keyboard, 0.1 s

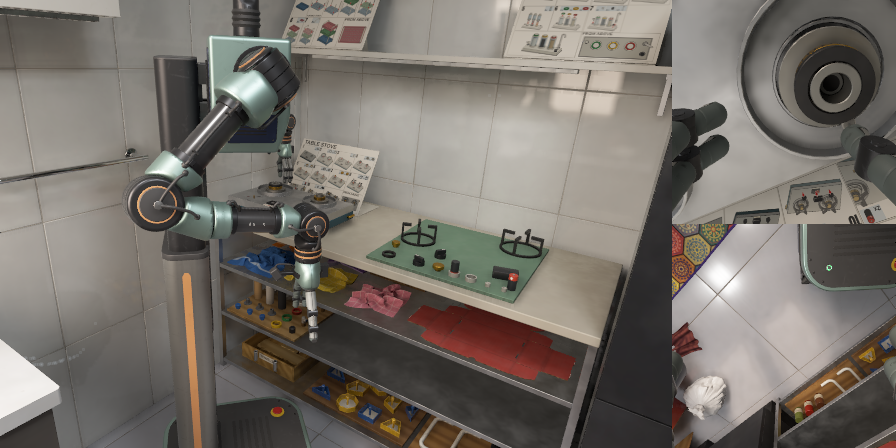R -40 578 948, 1 100 0, -26 0 97, 126, tips 0 -75 146, 12 74 147, -12 74 147. L -200 514 1969, -1 100 1, -42 -1 91, 72, tips 0 45 145, 12 -43 146, -12 -44 146. Base. Camera 1446, 2 34 94, 100 -5 0

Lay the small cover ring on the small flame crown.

L> d19 s16
